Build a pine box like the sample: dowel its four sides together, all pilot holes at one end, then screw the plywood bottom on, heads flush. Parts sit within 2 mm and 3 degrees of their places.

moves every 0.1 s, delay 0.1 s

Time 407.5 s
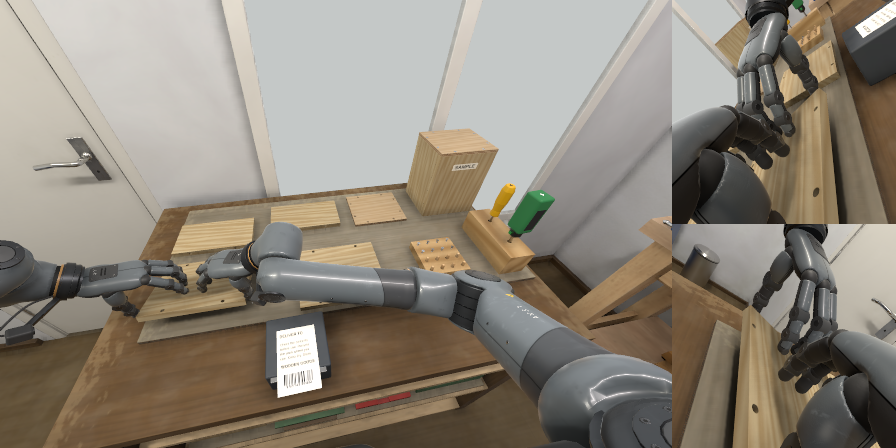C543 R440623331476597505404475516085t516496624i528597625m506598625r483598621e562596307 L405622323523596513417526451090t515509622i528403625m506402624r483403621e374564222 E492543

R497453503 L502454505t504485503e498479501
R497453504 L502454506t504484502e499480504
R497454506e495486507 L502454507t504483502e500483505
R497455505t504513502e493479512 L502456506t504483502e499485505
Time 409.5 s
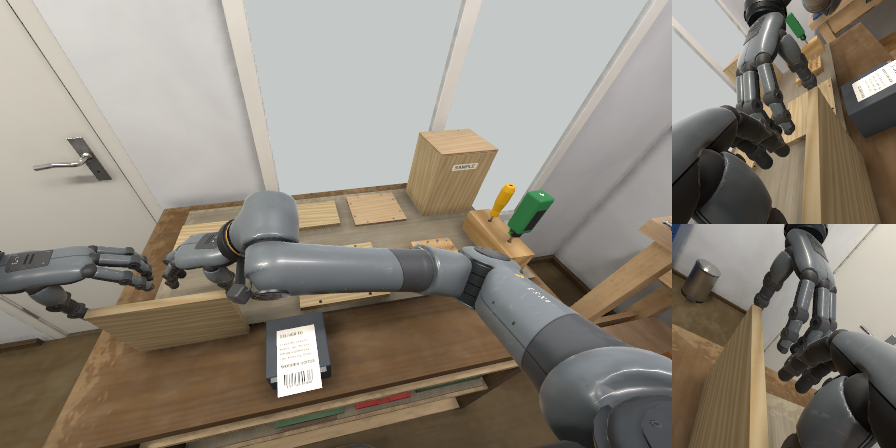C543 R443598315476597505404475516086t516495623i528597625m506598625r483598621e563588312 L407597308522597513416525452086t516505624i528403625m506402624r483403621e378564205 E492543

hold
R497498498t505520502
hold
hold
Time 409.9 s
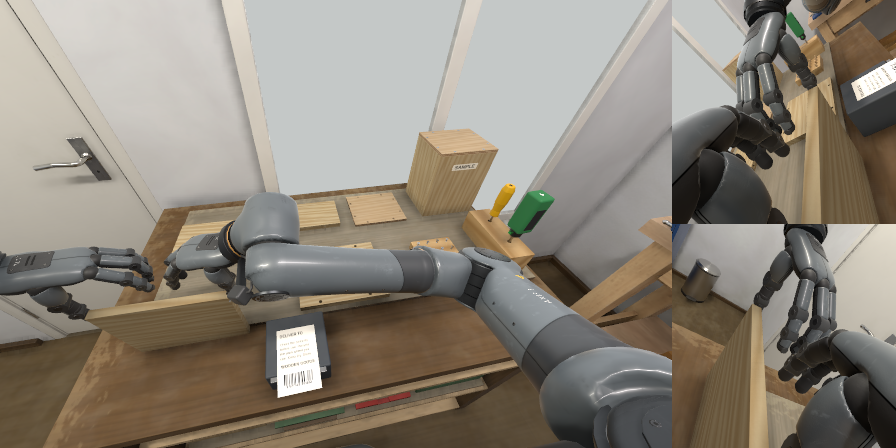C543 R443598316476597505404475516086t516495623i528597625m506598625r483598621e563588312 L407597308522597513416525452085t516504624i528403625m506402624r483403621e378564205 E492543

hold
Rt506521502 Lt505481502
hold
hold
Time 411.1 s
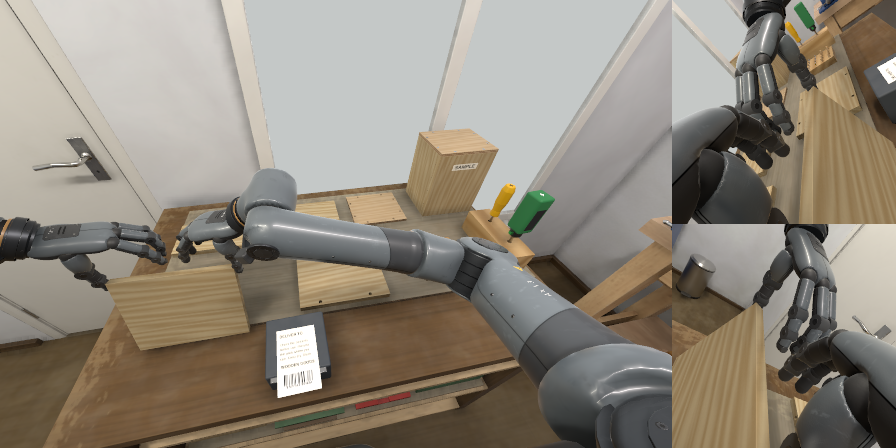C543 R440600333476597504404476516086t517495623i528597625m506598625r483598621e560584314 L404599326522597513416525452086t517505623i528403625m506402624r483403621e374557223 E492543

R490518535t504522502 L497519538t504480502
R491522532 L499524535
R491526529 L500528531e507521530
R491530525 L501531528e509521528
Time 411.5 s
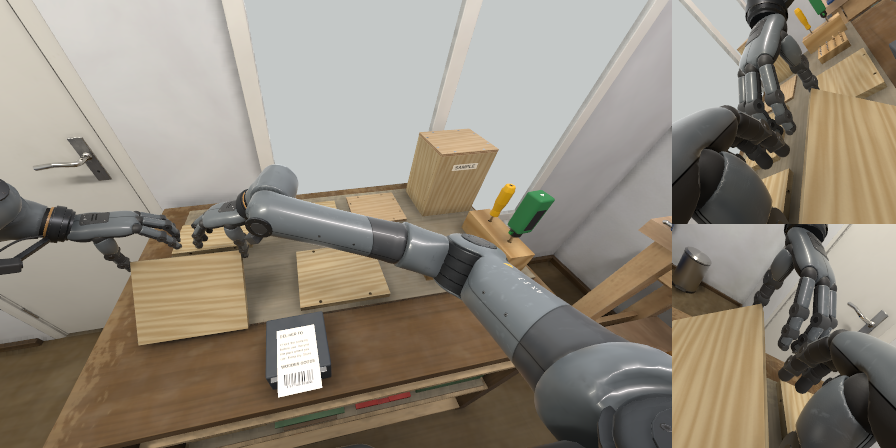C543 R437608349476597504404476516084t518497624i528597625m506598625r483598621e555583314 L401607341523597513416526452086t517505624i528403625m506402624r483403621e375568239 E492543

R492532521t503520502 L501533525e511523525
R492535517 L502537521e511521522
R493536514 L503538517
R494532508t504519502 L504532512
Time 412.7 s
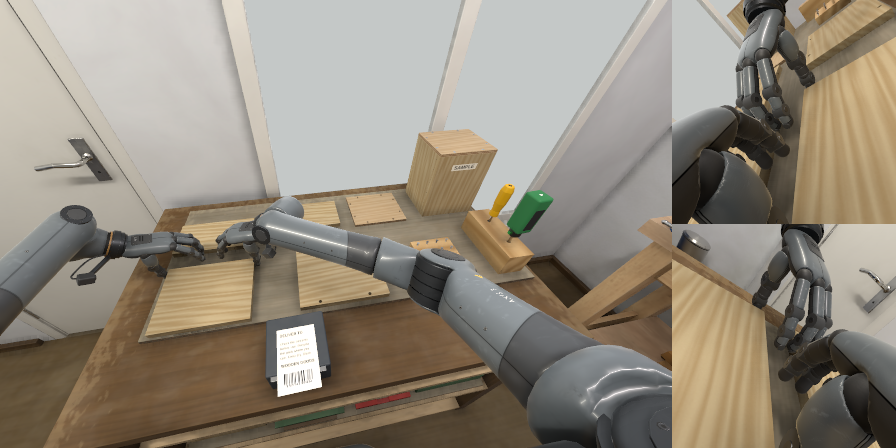C543 R436635364476597505404476516081t517500625i528597625m506598625r483598621e545588312 L398636356522597513416526452081t517500624i528403625m506402624r483403621e383583256 E492543

R503499500t503509500 L498495501t503489500
R503488500t501505500 L498484501t502493500
R503478499t500503500 L498476500t501496500
R502481499t499500500e507493504 L499480499t500499500
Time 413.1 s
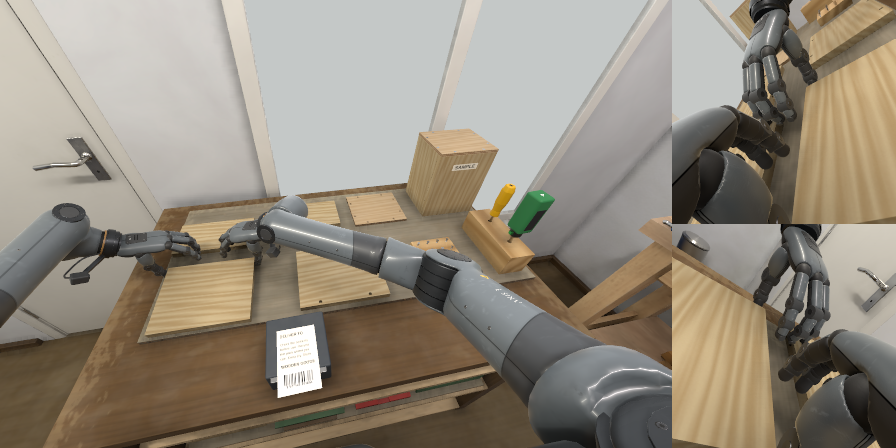C543 R438634363476597505404475516075t520506625i528597625m506598625r483598621e548588311 L396633355523596513417526452074t519493625i528403625m506402624r483403621e383582254 E492543

R501491499t499498500e504495502 Lt499504500
Rt498491499 Lt498511499
Rt498490499 Lt497512499
hold
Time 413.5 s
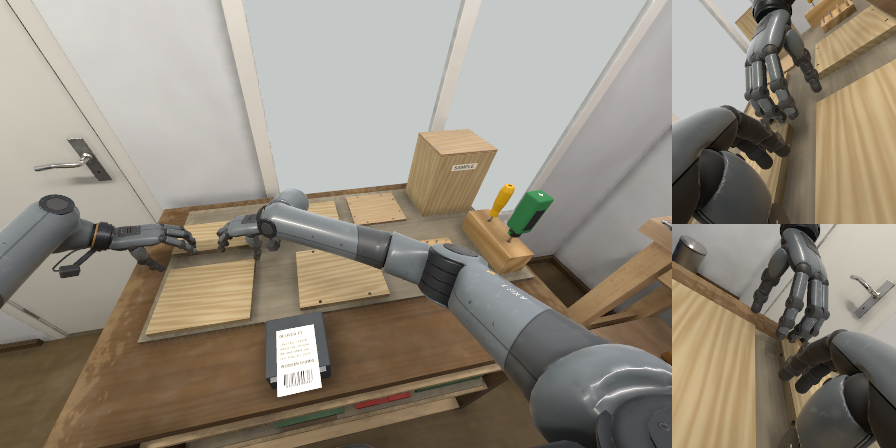C543 R438629363475597505405474516077t518504625i528597625m506598625r483598621e550587313 L396629355523596514417527452076t519495625i528403625m506402624r483403621e382580254 E492543

hold
hold
L501499499
hold
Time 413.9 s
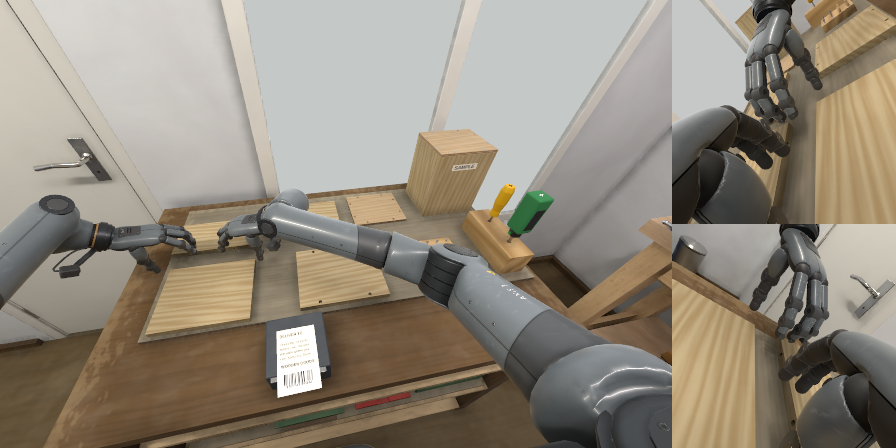C543 R438629364475597505405474516084t517496624i528597625m506598625r483598621e550587313 L396629355523596514417527452085t517504624i528403625m506402624r483403621e382580254 E492543

hold
hold
R497496517502500508500t500504500i499493500m500494500r500495500 L494498519500494500500
R494493534503500515500t500510500i499488500m500489500r501489500 L487496538500488500500
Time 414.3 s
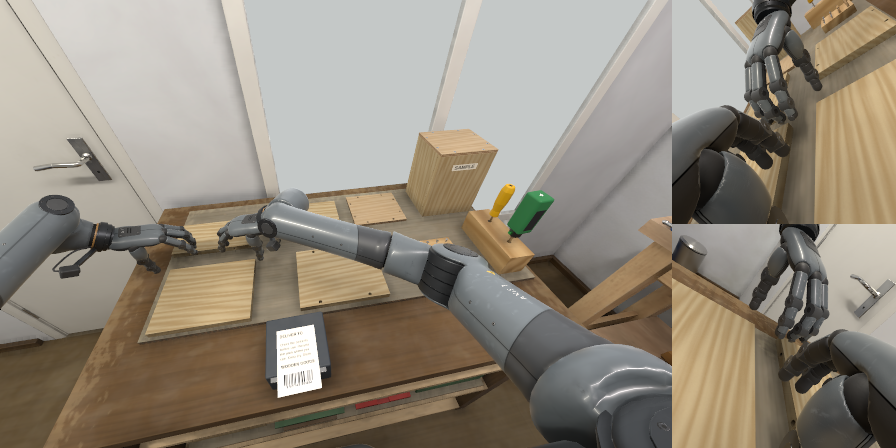C543 R438629364474596505405473516084t517496624i528597625m506597625r483598621e550587313 L396628356523596514417527451085t517504624i528403625m506402624r483403621e382580254 E492543

R494493542503501517500t500510500i499494500m500489500r501488500 L486496547499486500500
R494494540503501516500t500508499i499494500m500495500r500495500 L487497546499486500500
R496498528502500511500t500502499m500497500r500497500 L489499535500489501500
R497504514501500507500t500499500i500498500m500499500 L492503522501493501500
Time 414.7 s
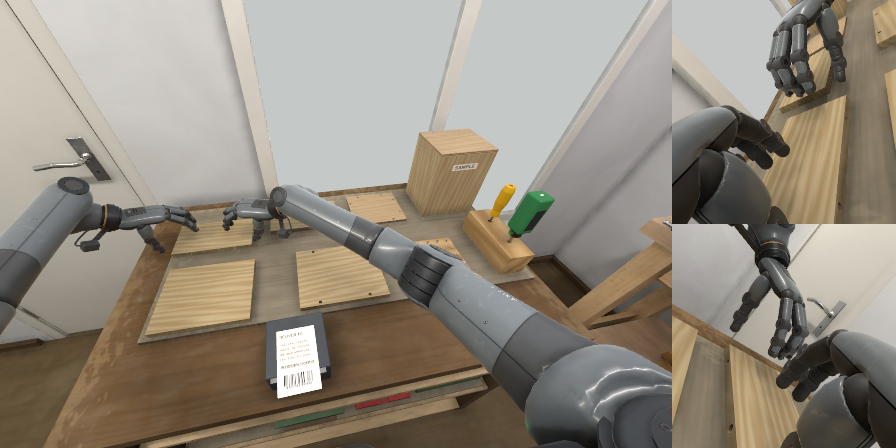C543 R435626381452587509414451515063t517507624i527587625m506587625r484587621e541586311 L390627374521596517428527435085t517504624i528403625m506402624r483403621e388579268 E492543

R499511505t500507500i500494500m500496500 L496510511501496501500
R500514501501500501500t500501500i500499500m500499500 L499514504
R500509500i500501500 L500510501
hold
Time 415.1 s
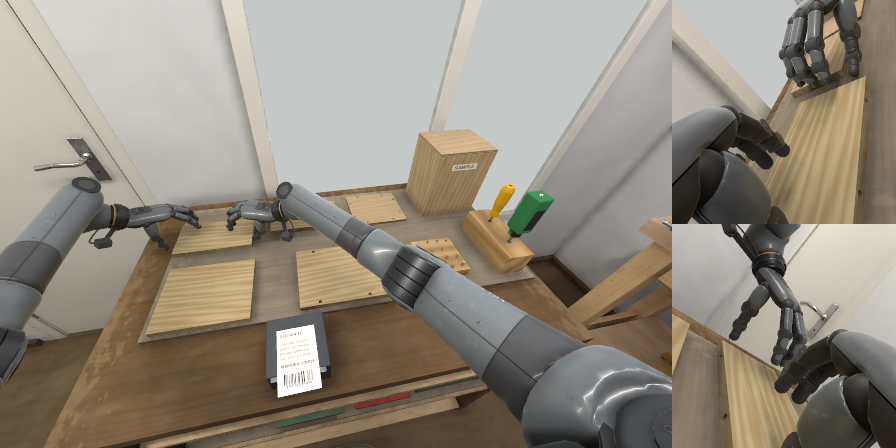C543 R434630383448585509417447515057t517510624i527583625m506584625r484585621e534586310 L388631379519597518431526432085t517504624i528403625m506402624r483403621e393579275 E492543

hold
L500500499
R500500500
hold
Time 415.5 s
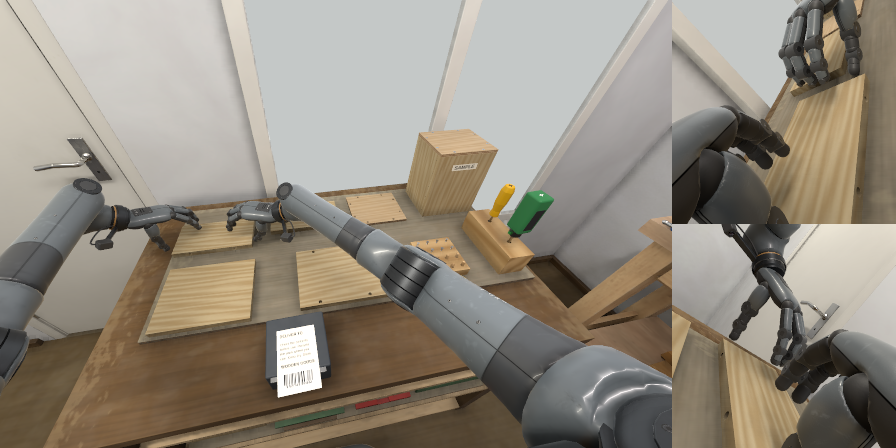C543 R434630383448585510416447515060t517508623i527585625m506585625r484585621e534586310 L388632379519597518431526432085t517504624i528403625m506402624r483403621e393579275 E492543

L500500501
L500500501
hold
hold
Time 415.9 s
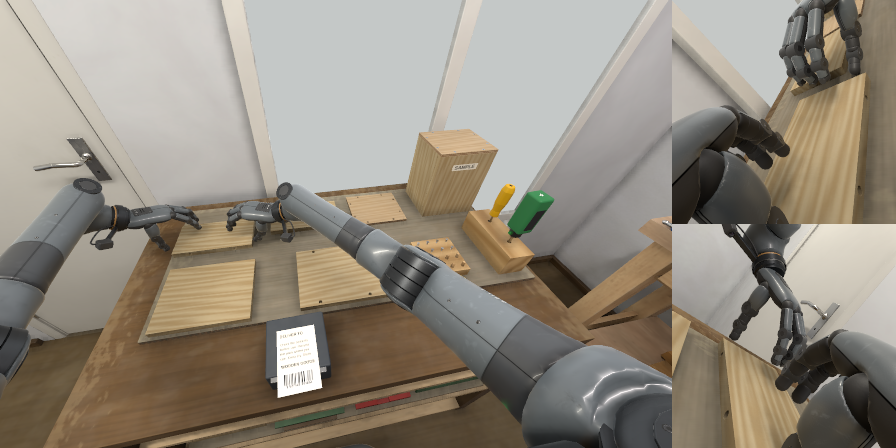C543 R434630383448585510416447515060t517508623i527585625m506585625r484585621e534585310 L388632379519597518431526432085t517504624i528403625m506402624r483403621e393579276 E492543

hold
R500504500 L500506499
R499508500 L500511499500499500500
R499508499 L501511500
R498507499 L501507500
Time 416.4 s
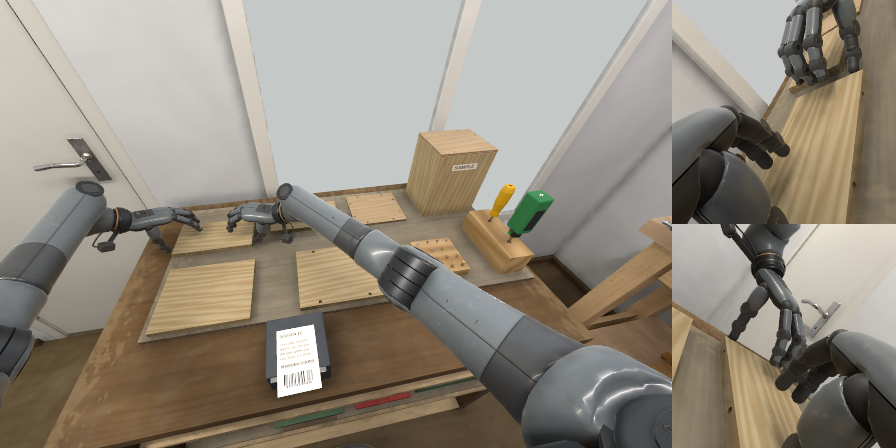C543 R434632383448585510416447515060t517508623i527585625m506585625r484585621e532585310 L388634379519597518432526432085t517504624i528403625m506402624r483403621e394580276 E492543

R496504499 L504503500e499499500
R494503498 L507501501e498499499
R493503499 L506500502e498500498
R494503499 L505501501
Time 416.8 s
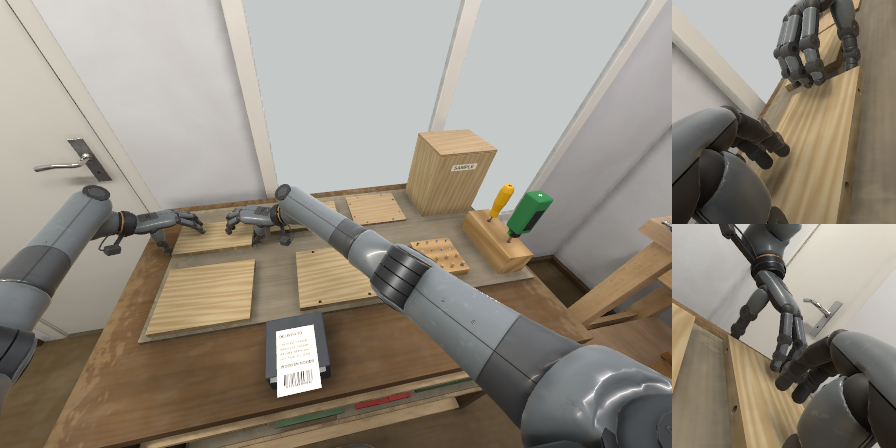C543 R432633383448585510416447515061t517508623i527585625m506585625r484585621e529584309 L389636379518597519432526432086t516505624i528403625m506402624r483403621e393580276 E492543

R495504498
Rt501504501 Lt503496501
R497503499 L501500502t504495501
R498502499t502505501 L501499502t504494501
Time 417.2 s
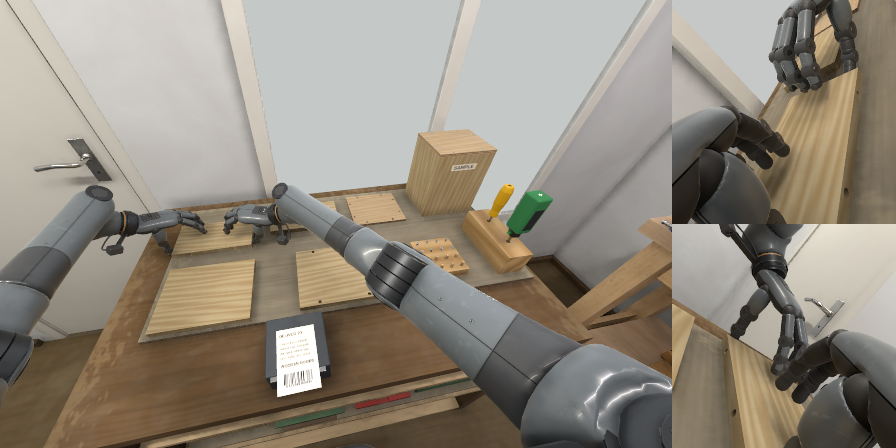C543 R431633383449585510416448515064t515505623i527585625m506585625r484585621e527582309 L390636379518597518432526432089t514508623i528403625m506402624r483403621e393581275 E492543

R498501499t502506501 L501497502t504493501
R498498499t502507501 L502494502t504492501
R498489499t502507501 L502486502t504491502
R498478499t503508500 L502477502t504491502
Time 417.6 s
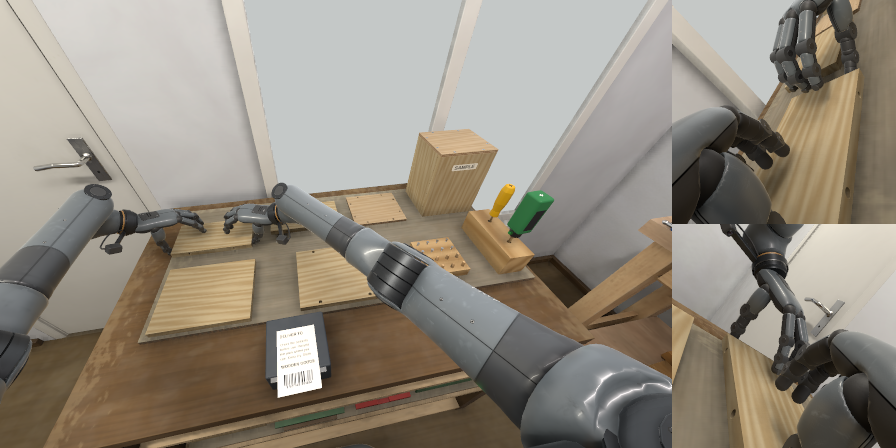C543 R431633383449586510416448515064t516505624i527585625m506585625r484585621e528583309 L390635379518597518432526432088t516507622i528403625m506402624r483403621e393580275 E492543

R498466499t503510500 L503465502t504491502
R498459500t503511500e515491510 L503458503t504491502
R497454502e511485511 L502454505t504490502
R496454504t503511500e506483509 L502455506
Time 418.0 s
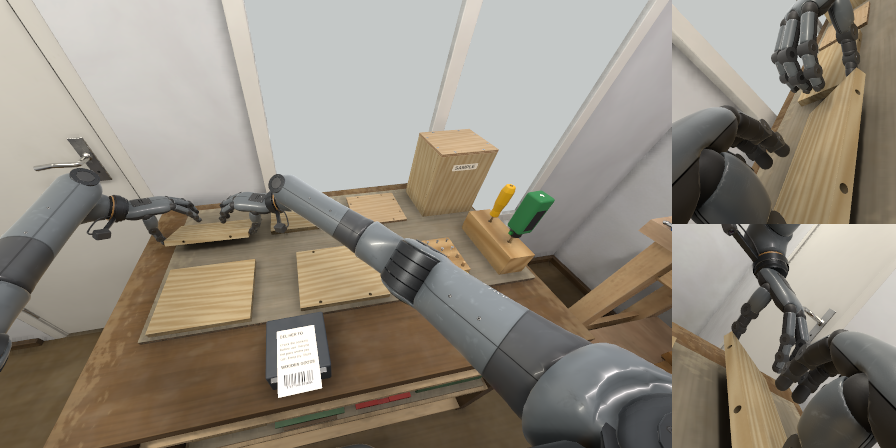C543 R431620384449585510416448515063t516505624i527585625m506585625r484585621e535582312 L390623380518597518432526432088t516507623i528403625m506402624r483403621e390576273 E492543

R496456503t504511500 L502456506t504489502
R497459500t504512500 L503458503500500499500t505489502
R498468492t504512500 L503467494
R498477483t503513500 L504478485t505488502
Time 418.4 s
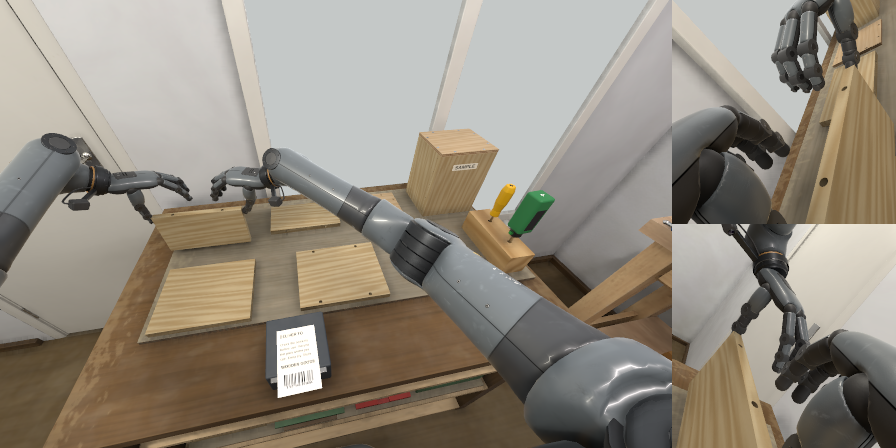C543 R431602385449585510416448515063t516506624i527585625m506585625r484585621e538575315 L390605382518597518431526432087t516506623i528403625m506402624r483403621e389569275 E492543

R499490472500500501500 L505490474t505488502e481500469
R499499465t503513500 L505498468t505488502e479500462
R499508469 L506507473t505487502
R499515478t504513499 L506515483
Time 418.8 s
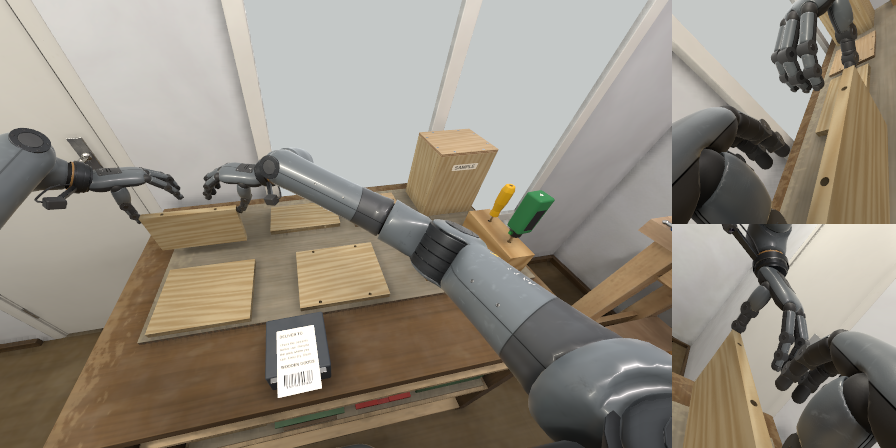C543 R432597376449585510416448515062t516507624i527585625m506585625r484585621e548578316 L390600372518597518431526432086t516506623i528403625m506402624r483403621e382568263 E492543

R498521489 L505521493
R497523496e499508496 L504523499
R496518498t504513500 L504518501t505486502
R496510497 L504511500
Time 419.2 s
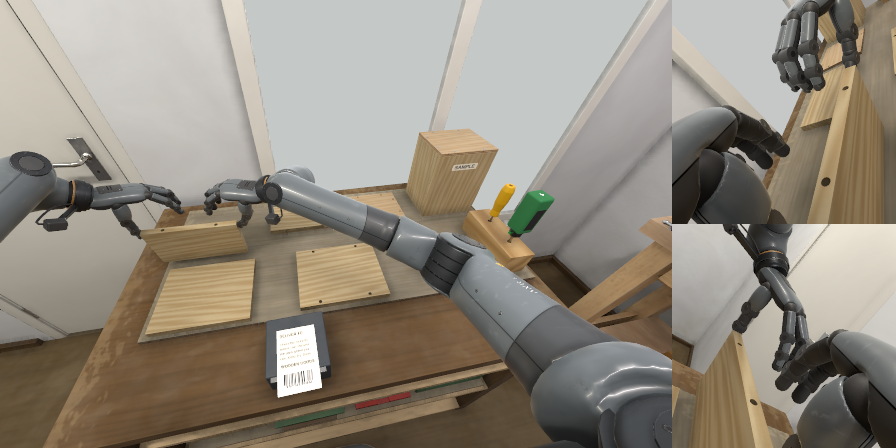C543 R432606371449585510416448515061t517508623i527585625m506585625r484585621e551583314 L390608367518597518431526432086t516505623i528403625m506402624r483403621e380571258 E492543

R497506496 L504507500t506486503
R497505497t504514500 L504505500
R497505498 L505504501t506485503
R496504498 L504504502500500499500
